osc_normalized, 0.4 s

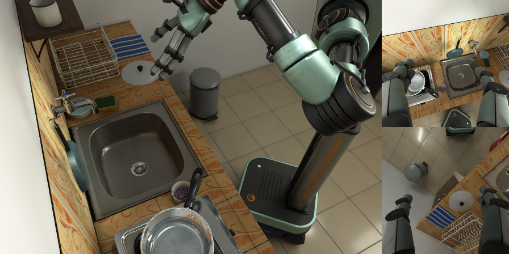R 657 -237 1162, 0 0 -100, 0 100 0, 126, tips 0 -75 146, 12 74 147, -12 74 147. L 470 509 1460, 60 34 -72, 47 -88 -3, 120, tips 0 68 146, 12 -69 147, -12 -69 147. Camera 208 1015 1866, 22 -61 -76, -94 -34 0

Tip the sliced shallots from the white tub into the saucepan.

[0.000, 0.000, 0.001, 0.000, 0.000, 0.000, -1.00, 0.000, 0.000, 0.000, 0.000, 0.000, 0.000, 0.000, 0.000, 0.000, 0.427, 0.052, -0.278, -0.118, -0.146, -0.148, -0.56, 0.000, 0.009, -0.010, 0.000, -0.006, -0.007, 0.000, -0.006, -0.007]
